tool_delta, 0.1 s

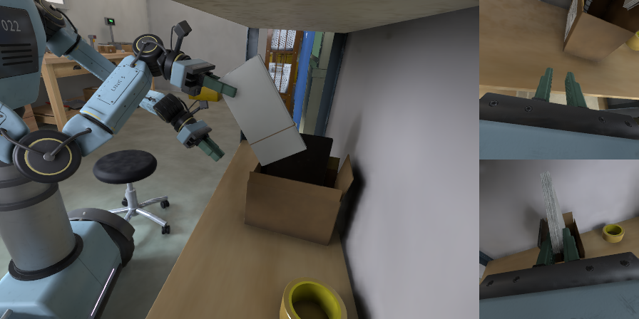R -10 100 545, 91 27 -31, -32 1 -95, 14. L -47 318 666, 76 57 -31, -32 -9 -94, 23. Camera 1041, 3 44 90, 100 -6 0

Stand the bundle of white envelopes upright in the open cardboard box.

R487505539500492500487 L500500500
